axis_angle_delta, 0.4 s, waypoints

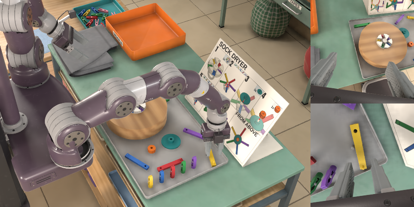R 569 -228 918, -4 -11 -99, 94 -33 -1, 34. L 297 287 1133, 63 -27 -73, -39 -92 0, 94. Base. Camera -159 -1072 2247, 35 62 -71, 87 -49 1

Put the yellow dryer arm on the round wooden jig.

right position: -0.1 0.1 -3.8; rotation: -0.47 -0.30 -0.83 0.6
left position: 0.0 0.0 0.0
base: 0.0 0.0 0.0
